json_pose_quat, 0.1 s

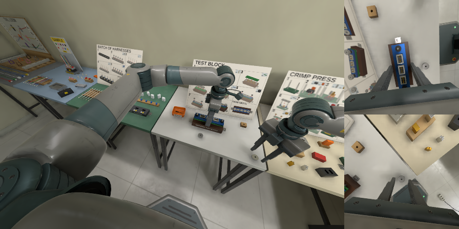R 474 -259 829, 0 0 -100, -76 -64 0, 45. L 601 -20 830, 0 0 -100, -100 1 0, 63. Camera 131 26 1319, 65 24 -73, 35 -94 0
{"right": {"position": [0.474, -0.259, 0.829], "rotation": [0.000, -0.907, 0.422, 0.002], "gripper": 0.045}, "left": {"position": [0.601, -0.020, 0.830], "rotation": [0.001, 0.702, -0.712, -0.001], "gripper": 0.063}}

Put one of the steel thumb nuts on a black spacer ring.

{"right": {"position": [0.473, -0.258, 0.809]}}
